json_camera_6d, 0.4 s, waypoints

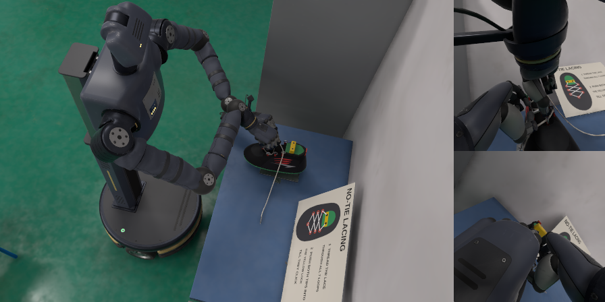R 167 -12 1746, 15 71 69, 93 14 -34, 0, tips 17 38 106, 19 52 108, 7 45 63, -10 43 56, -22 41 51. L 171 -42 1756, 46 88 15, -74 28 61, 4, tips 18 -33 106, 18 -61 108, 6 -43 74, -10 -41 65, -21 -39 59. Base. Camera 1637, 4 -49 -87
{"right": {"position": [0.167, -0.012, 1.746], "rotation": [0.334, -0.693, 0.639, 0.931, 0.136, -0.340], "gripper": 0.000, "thumb": [0.017, 0.038, 0.106], "index": [0.019, 0.052, 0.108], "middle": [0.007, 0.045, 0.063], "ring": [-0.010, 0.043, 0.056], "little": [-0.022, 0.041, 0.051]}, "left": {"position": [0.171, -0.042, 1.756], "rotation": [-0.490, 0.384, -0.782, -0.743, 0.285, 0.605], "gripper": 0.004, "thumb": [0.018, -0.033, 0.106], "index": [0.018, -0.061, 0.108], "middle": [0.006, -0.043, 0.074], "ring": [-0.010, -0.041, 0.065], "little": [-0.021, -0.039, 0.059]}, "base": [0.000, 0.000, 0.000]}

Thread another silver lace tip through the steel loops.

{"right": {"position": [0.159, 0.001, 1.726], "rotation": [0.312, -0.651, 0.692, 0.944, 0.128, -0.305], "gripper": 0.000, "thumb": [0.019, 0.046, 0.102], "index": [0.021, 0.044, 0.103], "middle": [0.007, 0.045, 0.063], "ring": [-0.010, 0.043, 0.055], "little": [-0.021, 0.041, 0.052]}, "left": {"position": [0.163, -0.027, 1.738], "rotation": [-0.450, 0.320, -0.833, -0.785, 0.303, 0.540], "gripper": 0.005, "thumb": [0.018, -0.033, 0.106], "index": [0.019, -0.061, 0.108], "middle": [0.006, -0.044, 0.074], "ring": [-0.010, -0.040, 0.066], "little": [-0.021, -0.039, 0.060]}, "base": [0.000, 0.000, 0.000]}
